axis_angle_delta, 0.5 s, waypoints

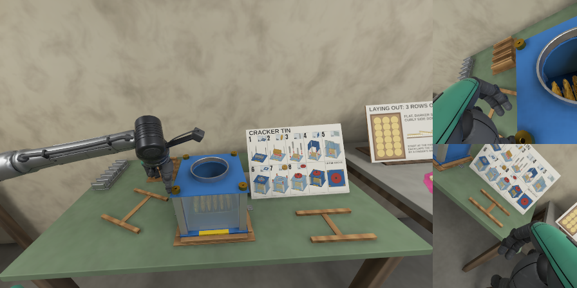R 369 -369 242, 0 1 -100, 86 50 1, 31, tips 15 24 124, 23 70 125, 7 70 125, -10 40 66, -22 39 59. L 441 335 212, 0 0 -100, -67 -74 0, 36, tips 10 -19 124, 23 -70 125, 6 -70 125, -10 -41 62, -21 -38 54. Base. Head 23 17. Camera 160 37 514, 82 38 -43, 39 -92 -6

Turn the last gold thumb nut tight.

right position: 0.1 0.0 0.0; rotation: 0.38 0.92 0.00 0.1; thumb: 0.0 0.0 0.0; ring: 0.0 0.0 0.0; little: 0.0 0.0 -0.1
left position: 1.6 -2.4 0.0; rotation: 0.26 -0.95 0.17 0.3; gripper: 3.2; thumb: 0.5 -0.4 0.0; index: 0.0 0.0 0.0; middle: 0.0 0.0 0.0; ring: 0.0 0.0 0.1; little: 0.0 0.0 0.0
base: 0.0 0.0 0.0
